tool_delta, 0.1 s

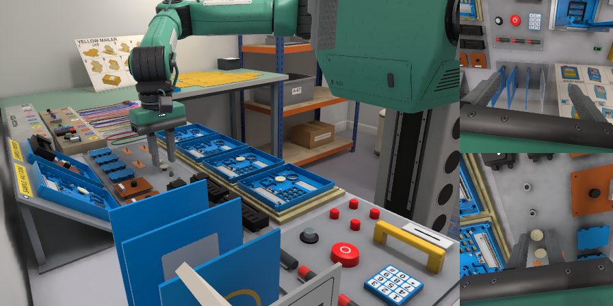R -163 282 697, 0 100 0, -83 0 -56, 27. L 107 14 246, 0 100 0, 47 0 -88, 110. Camera 307, -2 37 93, 100 5 0

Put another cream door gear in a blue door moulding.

R500500509500500500500 L500500500500500500500
